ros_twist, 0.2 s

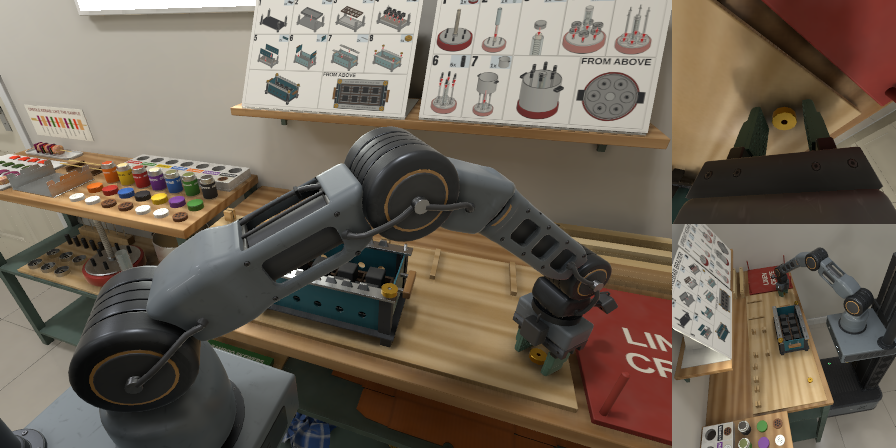R 401 -457 28, 0 0 -100, -70 -72 0, 44. Base. Camera -120 -298 560, 79 32 -52, 36 -93 -3

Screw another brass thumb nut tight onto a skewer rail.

twist: {linear: {x: 0.000, y: 0.000, z: 0.000}, angular: {x: 0.00, y: 0.00, z: 0.00}}
gripper: {position: 0.016}
cmd_vel: {linear: {x: 0.000, y: 0.000}, angular: {z: 0.00}}
